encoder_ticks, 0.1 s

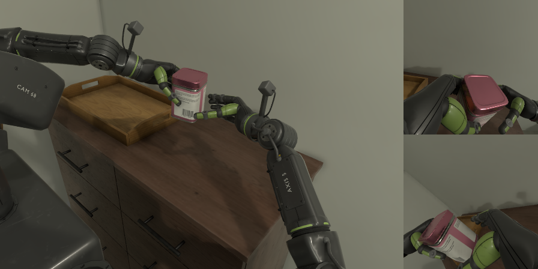R joints 74 32 -55 91 -69 40 -126, 520 40 1017, -35 92 -15, 94 35 -1, 96, tips 15 -13 122, 21 104 125, 4 106 125, -13 107 121, -27 101 104. L joints -36 129 59 116 87 -37 108, 499 95 1040, 21 -76 -61, -97 -26 0, 67, tips 8 -9 124, 20 -91 126, 4 -91 126, -12 -91 121, -28 -103 103. Torso joints 216. Camera 4 -365 1338, 66 53 -53, 65 -76 5
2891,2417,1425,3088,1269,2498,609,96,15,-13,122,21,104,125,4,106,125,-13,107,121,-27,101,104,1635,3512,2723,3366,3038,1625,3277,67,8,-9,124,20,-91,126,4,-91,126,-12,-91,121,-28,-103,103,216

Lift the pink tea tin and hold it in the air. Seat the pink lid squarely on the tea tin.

2835,2404,1437,3114,1274,2420,629,96,15,-13,123,21,106,125,4,106,125,-13,107,121,-28,104,103,1638,3500,2735,3342,3107,1619,3195,53,12,-48,115,20,-74,126,5,-74,124,-13,-85,122,-28,-104,103,216
